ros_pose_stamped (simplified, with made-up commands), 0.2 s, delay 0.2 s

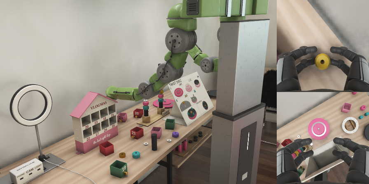R 558 -239 312, 33 -7 -94, -23 -97 0, 52, tips 18 -34 133, 18 34 133, -18 33 133, -18 -34 133. L 610 419 13, 19 44 -88, 92 -39 0, 30, tips 18 24 129, 18 -21 129, -18 -26 130, -18 25 130. Base. Camera -707 1031 674, 77 -56 -29, -60 -80 -4
right_pose: {position: {x: 0.5579, y: -0.2392, z: 0.3123}, orientation: {x: 0.979, y: -0.112, z: 0.171, w: 0.019}}
right_gripper: {position: 0.0519}
right_thumb: {thumb_x: 0.0184, thumb_y: -0.0343, thumb_z: 0.1334}
right_index: {index_x: 0.0184, index_y: 0.0336, index_z: 0.1333}
right_middle: {middle_x: -0.0184, middle_y: 0.0333, middle_z: 0.1329}
right_ring: {ring_x: -0.0184, ring_y: -0.0338, ring_z: 0.1334}
left_pose: {position: {x: 0.6104, y: 0.4187, z: 0.0132}, orientation: {x: -0.808, y: -0.533, z: -0.209, w: 0.137}}
left_gripper: {position: 0.0297}
left_thumb: {thumb_x: 0.0184, thumb_y: 0.0244, thumb_z: 0.1294}
left_index: {index_x: 0.0184, index_y: -0.0213, index_z: 0.1287}
left_middle: {middle_x: -0.0184, middle_y: -0.0257, middle_z: 0.1300}
left_ring: {ring_x: -0.0184, ring_y: 0.0250, ring_z: 0.1302}
base: {forward: 0.0000, left: 0.0000, turn_left: 0.000}

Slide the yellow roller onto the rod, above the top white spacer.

right_index: {index_x: 0.0184, index_y: 0.0339, index_z: 0.1334}
right_middle: {middle_x: -0.0184, middle_y: 0.0336, middle_z: 0.1330}
right_ring: {ring_x: -0.0184, ring_y: -0.0335, ring_z: 0.1328}
left_pose: {position: {x: 0.6106, y: 0.4190, z: 0.0248}, orientation: {x: -0.808, y: -0.533, z: -0.209, w: 0.137}}
left_gripper: {position: 0.0328}
left_thumb: {thumb_x: 0.0184, thumb_y: 0.0247, thumb_z: 0.1308}
left_index: {index_x: 0.0184, index_y: -0.0247, index_z: 0.1309}
left_middle: {middle_x: -0.0184, middle_y: -0.0246, middle_z: 0.1310}
left_ring: {ring_x: -0.0184, ring_y: 0.0248, ring_z: 0.1312}
